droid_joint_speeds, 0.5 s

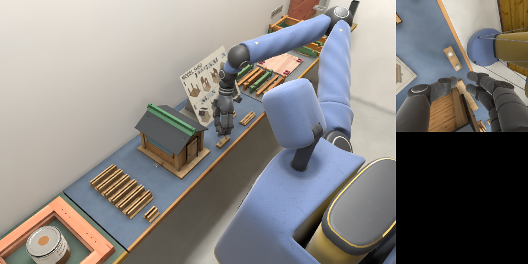R joints 129 52 -119 134 -64 30 13, 515 -198 106, -16 23 -96, -92 31 23, 18, tips 0 -21 176, 15 20 178, -15 20 178. Torso joints 507. Base. Camera -148 535 1066, 53 -48 -70, -65 -76 2

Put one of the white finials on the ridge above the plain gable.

[-0.03, 0.00, -0.03, 0.01, 0.03, -0.05, -0.05, 0.88, 0.000, 0.000, 0.000, 0.000, 0.000, 0.000, 0.000, 0.000, 0.000, 0.000, 0.000, 0.000, 0.000]
